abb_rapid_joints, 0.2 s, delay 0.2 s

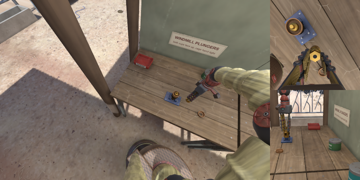R joints -22 12 27 93 1 48 -61, 545 209 1013, -1 0 -100, 99 -13 -1, 29. Torso joints 243. Base. Camera 19 243 1715, 30 36 -88, 76 -65 0
MoveAbsJ [-21.8,11.8,27.1,93.5,0.6,47.8,-61.1], vmax, fine, tool0;
g_MoveTo 29.2;
Set_torso [243.0];
Set_base [0.0,0.0,0.0];

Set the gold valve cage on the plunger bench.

MoveAbsJ [-22.0,15.2,30.2,93.4,0.0,41.3,-60.3], vmax, fine, tool0;
g_MoveTo 0.0;
Set_base [0.1,0.0,0.0];
